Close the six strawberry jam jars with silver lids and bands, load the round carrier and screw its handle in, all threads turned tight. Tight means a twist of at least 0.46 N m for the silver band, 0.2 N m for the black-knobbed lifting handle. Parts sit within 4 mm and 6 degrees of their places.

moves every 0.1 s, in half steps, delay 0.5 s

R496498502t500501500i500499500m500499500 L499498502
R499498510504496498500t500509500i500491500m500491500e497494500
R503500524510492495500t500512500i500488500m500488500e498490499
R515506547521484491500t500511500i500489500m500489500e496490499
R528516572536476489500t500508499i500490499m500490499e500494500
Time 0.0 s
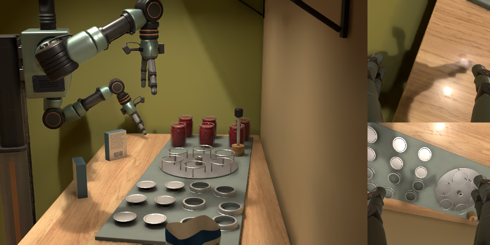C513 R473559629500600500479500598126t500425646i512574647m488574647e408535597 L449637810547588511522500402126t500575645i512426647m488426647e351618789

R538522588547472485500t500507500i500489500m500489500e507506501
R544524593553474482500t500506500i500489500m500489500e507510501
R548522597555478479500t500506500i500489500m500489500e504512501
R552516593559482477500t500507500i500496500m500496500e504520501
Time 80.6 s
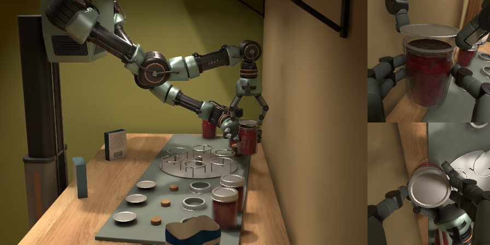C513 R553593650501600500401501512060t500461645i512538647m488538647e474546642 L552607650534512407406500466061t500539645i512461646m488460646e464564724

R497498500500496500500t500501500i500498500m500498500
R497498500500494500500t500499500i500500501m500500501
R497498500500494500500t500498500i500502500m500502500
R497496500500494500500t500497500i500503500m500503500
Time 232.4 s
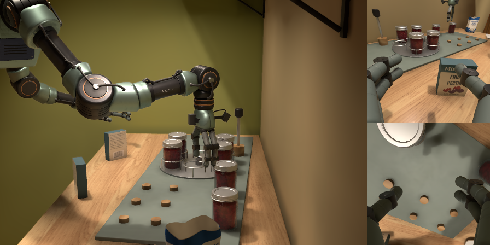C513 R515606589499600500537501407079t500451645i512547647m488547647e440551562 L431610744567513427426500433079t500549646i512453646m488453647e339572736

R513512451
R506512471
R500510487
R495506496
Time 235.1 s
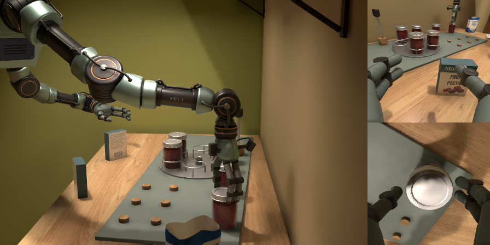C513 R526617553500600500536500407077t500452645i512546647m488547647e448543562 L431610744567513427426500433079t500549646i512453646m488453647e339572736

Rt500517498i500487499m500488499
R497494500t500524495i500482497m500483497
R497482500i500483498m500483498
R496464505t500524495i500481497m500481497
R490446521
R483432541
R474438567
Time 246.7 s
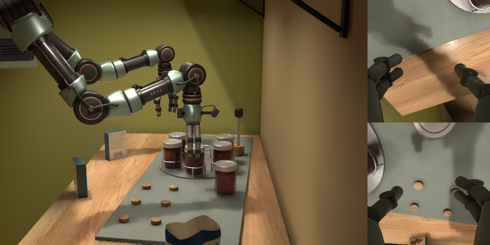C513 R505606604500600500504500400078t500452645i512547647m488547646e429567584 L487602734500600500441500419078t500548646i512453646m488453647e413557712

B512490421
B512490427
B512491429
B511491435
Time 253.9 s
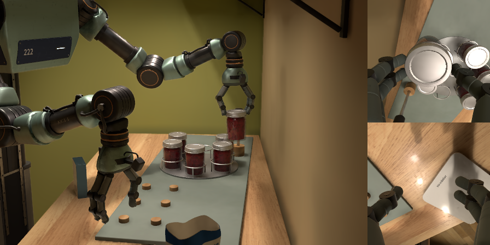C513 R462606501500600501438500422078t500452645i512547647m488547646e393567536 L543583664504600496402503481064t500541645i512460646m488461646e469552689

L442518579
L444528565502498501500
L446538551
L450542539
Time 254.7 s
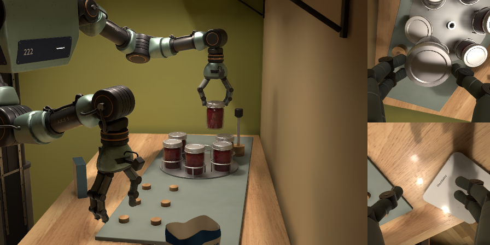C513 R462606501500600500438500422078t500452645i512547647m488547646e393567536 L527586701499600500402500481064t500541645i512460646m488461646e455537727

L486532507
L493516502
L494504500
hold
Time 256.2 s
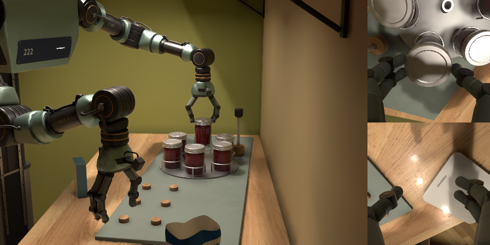C513 R462606501500600500438500422078t500452645i512547647m488547646e393567536 L517603708500600500402500481064t500541645i512460646m488461646e446524739

L495534496
L494534498
L496532499
L496524499
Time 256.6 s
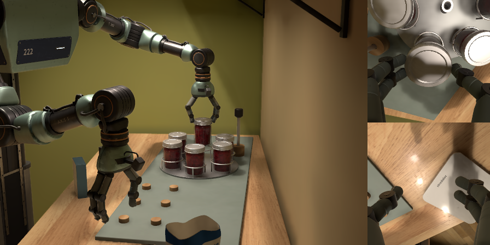C513 R462606501500600500438500422078t500452645i512547647m488547646e393567536 L517604708500600500402500481064t500541645i512460646m488461646e446525739

L496514499
hold
L497498500
hold
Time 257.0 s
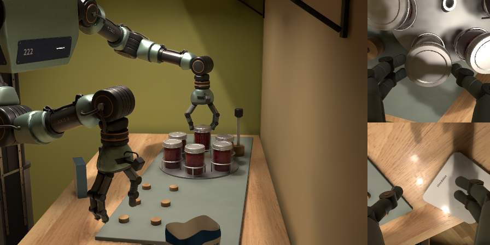C513 R462606501500600500438500422078t500452645i512547647m488547646e393567536 L516612708500600500402500481064t500541645i512460646m488461646e443537735

hold
L497500500500496500500t500488499i500510499m500510499
L497498500500494500500t500499500i500500501m500500501
L497492500500498500500t500501500i500499500m500499500
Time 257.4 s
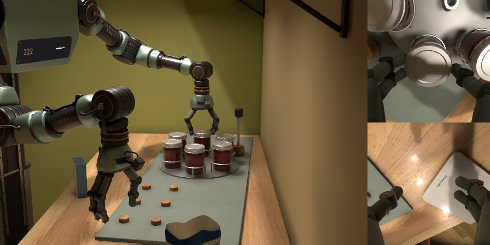C513 R462606501500600500438500422078t500452645i512547647m488547646e393567536 L516615708500600500402501481064t500541645i512460646m488461646e443539734

L497482500500502500500t500502500i500497500m500497500
L502462501500494500500t500503500i500497500m500497500
L506442502500480500500t500503500i500497500m500496500
L521428510500464500500
L538418517500454500500
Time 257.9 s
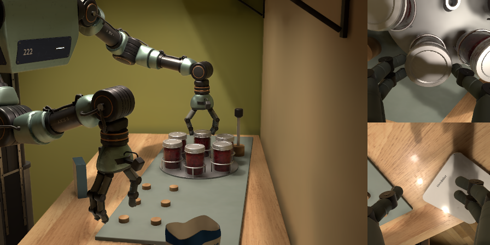C513 R462606501500600500438500422078t500452645i512547647m488547646e393567536 L516615708500600500402500478066t500542645i512459647m488459647e443539734

L551422517500450500500
L557436517500450500500
L558450516500454500500
L558462513500458500500
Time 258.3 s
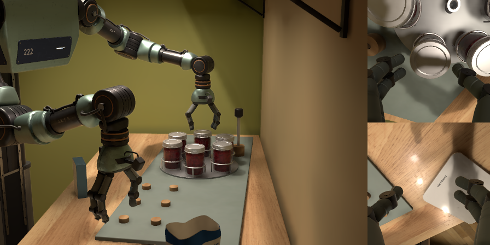C513 R462606501500600500438500422078t500452645i512547647m488547646e393567536 L518606708500600500405500469072t500545645i512456647m488456647e446530737

L559472508501462498500
L559480506503464500500
L554490504503466500500
L548496502501470498500
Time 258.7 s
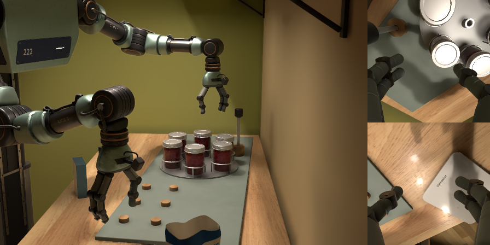C513 R462606501500600500438500422078t500452645i512547647m488547646e393567536 L529592712500600500420500440074t500546645i512455647m488455647e451532733

L538502501501472498500
L526506501501476498500
L513508500501482498500
L504508501501488498500
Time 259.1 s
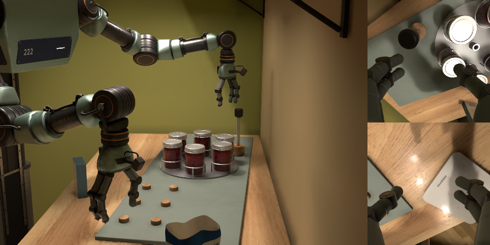C513 R462606501500600500438500422078t500452645i512547647m488547646e393567536 L544586715499600500445499417074t500546645i512455647m488455647e466538715

L498504499501494498500
hold
hold
L496498499500500500500
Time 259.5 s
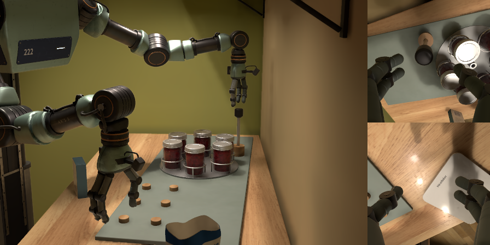C513 R462606501500600500438500422078t500452645i512547647m488547646e393567536 L552587715499600500462500408074t500546645i512455647m488455647e473536707

hold
L496496499
L497496500t500495500i500504500m500504500
L496502502t500487500i500512500m500512500
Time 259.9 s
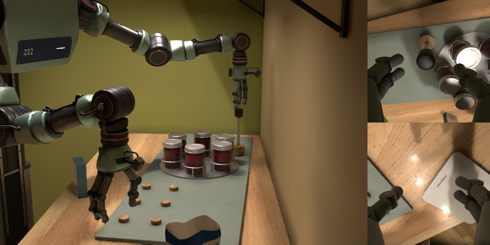C513 R462606501500600500438500422078t500452645i512547647m488547646e393567536 L553589715500600500466500406074t500546645i512455647m488455647e473536706

L496508502
L496516502t500498500i500501500m500501500
L496522502t500491499i500507499m500507499
L496524502t500498500i500502500m500502500
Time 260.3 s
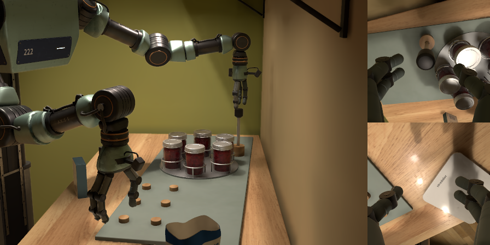C513 R462606501500600500438500422078t500452645i512547647m488547646e393567536 L553589715500600500466500406073t500546645i512456647m488455647e473536706

L496522499t500489499i500510499m500510499
L497516497t500501500i500502500m500502500
L496510499
Lt500504501
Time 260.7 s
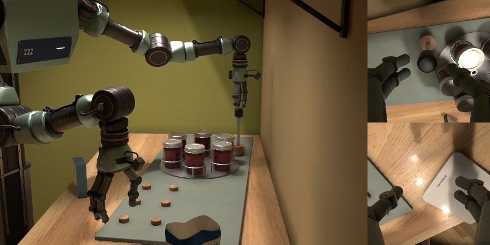C513 R462606501500600500438500422078t500452645i512547647m488547646e393567536 L553593716500600500466500406055t500536645i512464647m488464647e473537705

hold
hold
Lt500495500i500504500m500504500
hold
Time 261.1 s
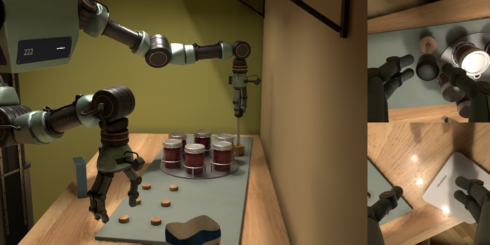C513 R462606501500600500438500422078t500452645i512547647m488547646e393567536 L553597716500600500466500406044t500531645i512470646m488470646e474537704

Lt500495500i500504500m500504500
Lt500495500i500504500m500504500
Lt500495500i500504500m500504500
Lt500495500i500504500m500504500
L497498497t500495500i500504500m500504500
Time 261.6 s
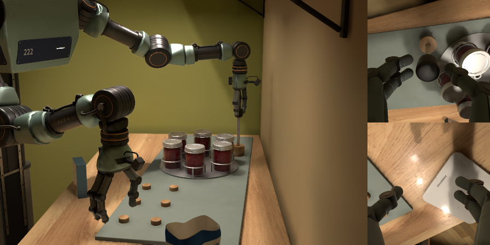C513 R462606501500600500438500422078t500452645i512547647m488547646e393567536 L553597716500600500466500406043t500531646i512471646m488470646e474538704

Lt500495500i500504500m500504500
Lt500495500i500504500m500504500
L496496499t500499499i500501500m500500501
Lt500489496i500507498m500507498
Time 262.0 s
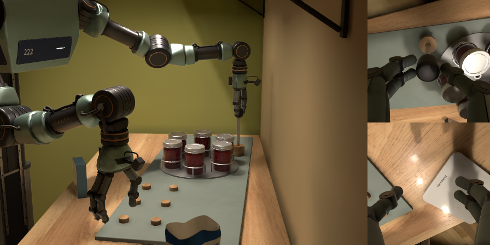C513 R462606501500600500438500422078t500452645i512547647m488547646e393567536 L553597716500600500466500406032t500525646i512475646m488475646e473538704

Lt500480491i500515495m500515495
Lt500474487i500521492m500520492
Lt500475488
Li500521492m500521492
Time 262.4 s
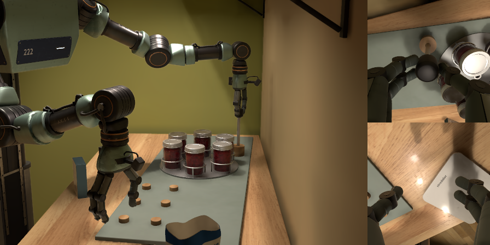C513 R462606501500600500438500422078t500452645i512547647m488547646e393567536 L553597716500600500466500406026t500521646i512478647m488478647e474537704

hold
hold
hold
L496484499
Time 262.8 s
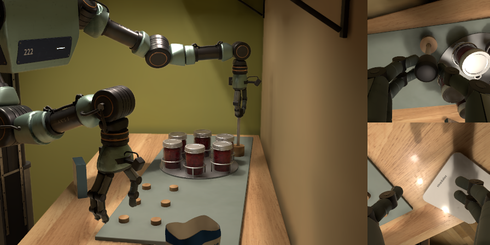C513 R462606501500600500438500422078t500452645i512547647m488547646e393567536 L553597716500600500466500406023t500519644i512478646m488479646e474538704

L496468499
L496448499
L494434498500496500500
L481436491500484500500
L465452483500472500500
L447466473500466500500
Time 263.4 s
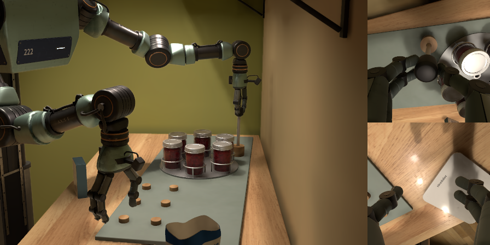C513 R462606501500600500438500422078t500452645i512547647m488547646e393567536 L553594716500600500466500406023t500519644i512478646m488479646e473537705

L435478465498464499500
L427486459498464499500
L424490453500462500500
L424494445499462502500
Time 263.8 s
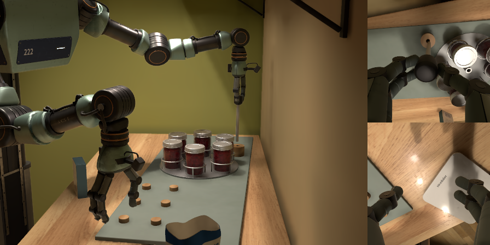C513 R462606501500600500438500422078t500452645i512547647m488547646e393567536 L550583714500600500477500403023t500519644i512478646m488479646e471536710

L427498440499462502500
L433500437499460502500
L436504434497460500500
L443508438497462500500
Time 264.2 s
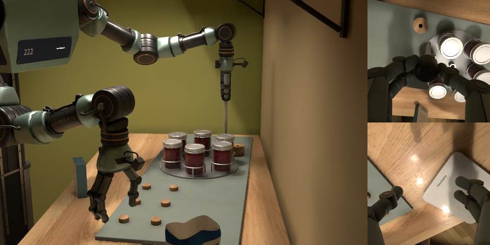C513 R462606501500600500438500422078t500452645i512547647m488547646e393567536 L535579705501600501504501400023t500519644i512478646m488479646e459536725

L451510447499466502500
L464516459500470500500
L475522471500474500500
L486520483499482502500
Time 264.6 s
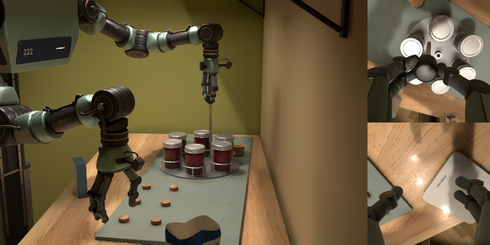C513 R462606501500600500438500422078t500452645i512547647m488547646e393567536 L521580692501600501533501405023t500519644i512478646m488479646e452532732

L492514493499490502500
Lt500477490i500522492
hold
hold
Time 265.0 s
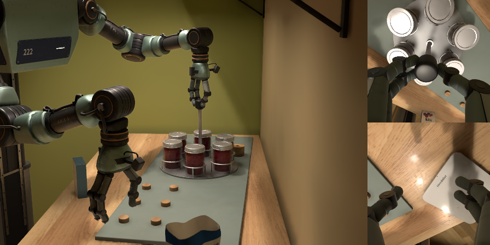C513 R462606501500600500438500422078t500452645i512547647m488547646e393567536 L513584682500600501553501415023t500519644i512478646m488479646e450538730

L497500500
L500504503
L500506503
L500506503
